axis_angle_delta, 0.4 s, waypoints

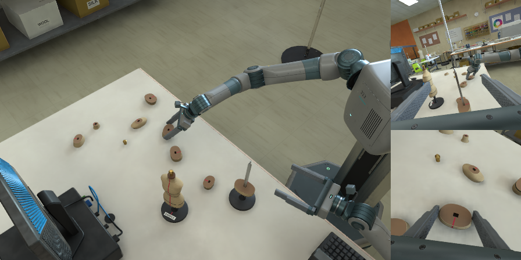R 874 -379 751, 58 -23 -78, -36 -93 0, 84. L 557 176 1018, 63 -78 -7, -78 -62 -10, 128. Base. Camera 1041 687 2048, -18 -61 -77, -96 27 0

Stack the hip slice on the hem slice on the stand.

right position: 0.0 0.1 2.1; rotation: -0.09 0.37 0.93 0.3; gripper: 7.4
left position: 0.0 0.0 0.0
